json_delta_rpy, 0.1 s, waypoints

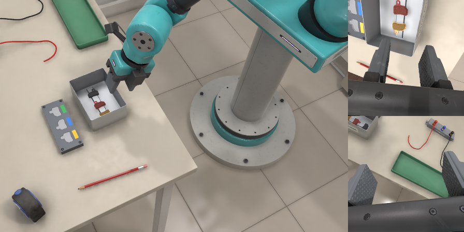R 508 -230 259, 89 6 -45, 29 -85 45, 94. L 707 4 113, 31 -18 -93, -92 19 -34, 42. Camera 1009 496 873, -39 -38 -84, -78 62 8

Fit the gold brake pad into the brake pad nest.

{"right": {"position": {"x": 0.0, "y": -0.1, "z": 0.0}, "rotation": {"roll": 0.0, "pitch": 0.0, "yaw": 0.1}}, "left": {"position": {"x": 20.4, "y": -11.0, "z": -19.9}, "rotation": {"roll": 7.2, "pitch": -1.5, "yaw": -4.2}}}
